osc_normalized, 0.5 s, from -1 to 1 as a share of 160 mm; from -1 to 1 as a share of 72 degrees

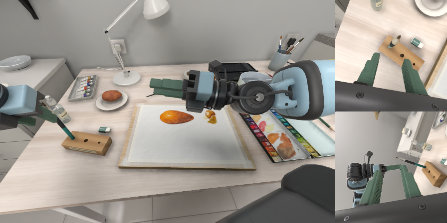R 492 -104 248, 54 84 0, 45 -29 -84, 32. L 562 191 176, 42 -5 -91, -13 -99 0, 40. Base. Head -21 45. Camera 229 -29 437, 66 -25 -71, -36 -93 0

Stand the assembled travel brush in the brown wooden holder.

[0.000, 0.000, 0.000, 0.000, 0.000, 0.000, 0.41, -0.103, 0.016, 0.095, 0.000, 0.000, 0.000, 0.27, 0.000, 0.000, 0.000, 0.000, 0.000]
